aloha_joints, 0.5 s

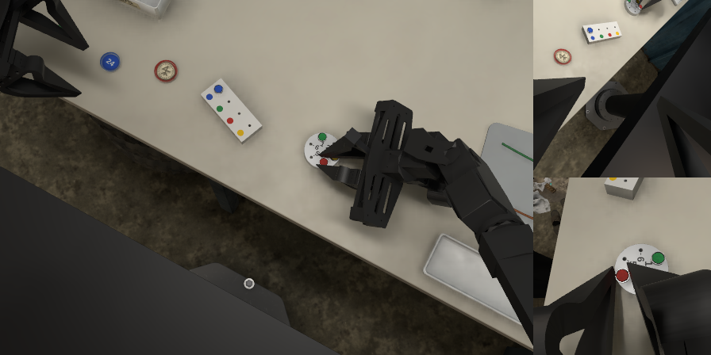R joints 39 33 94 53 46 79, 386 -54 26, -13 64 -76, 97 24 3, 12. L joints 22 -15 127 44 56 127, 310 239 179, 5 -65 -76, -81 -47 35, 66. Camera 183 -75 852, 17 10 -98, 48 -88 0
[0.390, -0.259, 2.212, 0.774, 0.980, 2.225, 1.00, 0.681, 0.573, 1.634, 0.926, 0.804, 1.375, 0.18]

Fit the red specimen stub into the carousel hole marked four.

[0.390, -0.259, 2.212, 0.774, 0.980, 2.225, 1.00, 0.678, 0.584, 1.636, 0.933, 0.801, 1.358, 0.41]
